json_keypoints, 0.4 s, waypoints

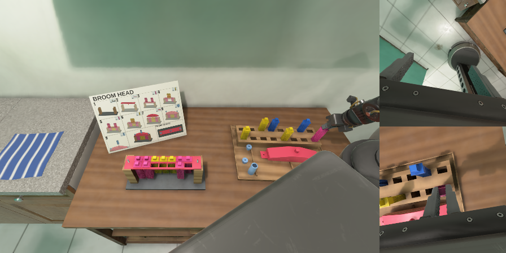R 266 -868 161, 36 -22 -91, -53 -85 0, 13. L 420 473 478, 0 0 -100, 0 -100 0, 110. Base. Head -30 50. Camera 118 -39 810, 56 -32 -77, -50 -87 0
{"right": {"points": [223.3, -841.6, 270.3, 274.9, -854.1, 161.4, 257.5, -882.1, 161.4]}, "left": {"points": [420.5, 472.6, 598.4, 420.4, 407.6, 478.4, 420.4, 537.6, 478.4]}, "base": [0.0, 0.0, 0.000], "head": [-0.523, 0.872]}

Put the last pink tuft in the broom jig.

{"right": {"points": [229.6, -829.4, 391.8, 277.5, -848.2, 282.9, 266.9, -865.2, 283.1]}, "left": {"points": [419.6, 473.1, 598.5, 419.5, 408.0, 478.6, 419.5, 538.0, 478.5]}}
